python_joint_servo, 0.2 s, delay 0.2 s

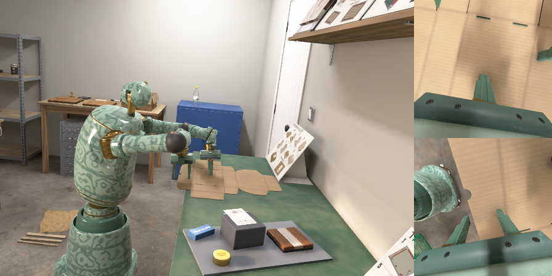R joints 122 24 -101 121 124 -96 35, 435 -60 12, 9 -1 -100, 100 0 9, 60. L joints 100 24 -77 91 114 -91 1, 583 16 18, 10 -39 -91, -99 1 -12, 0. Torso joints 169. Base. Camera 517 -1663 632, 2 97 -24, 100 1 10
right.servo_j([2.134, 0.423, -1.755, 2.115, 2.161, -1.683, 0.607])
right.gripper.move(0.060)
left.servo_j([1.740, 0.426, -1.350, 1.596, 1.993, -1.585, 0.012])
left.gripper.move(0.000)
torso.move(0.169)
base.move(0.000, 0.000, 0.000)

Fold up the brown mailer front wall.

right.servo_j([2.115, 0.421, -1.754, 2.052, 2.176, -1.694, 0.548])
left.servo_j([1.714, 0.425, -1.361, 1.597, 1.974, -1.574, 0.006])
torso.move(0.167)
